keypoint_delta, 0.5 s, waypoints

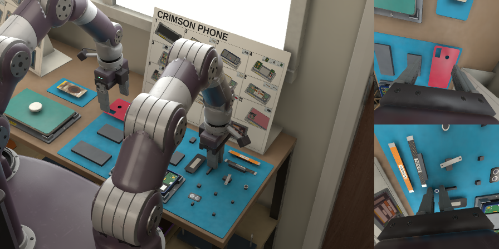R 85 1054 1014, 0 100 0, -53 0 -85, 17. L -201 999 1206, 0 100 0, 54 0 84, 78. Base. Camera 1066, 1 67 74, 100 -1 0

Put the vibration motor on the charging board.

R499500500497501493505501506
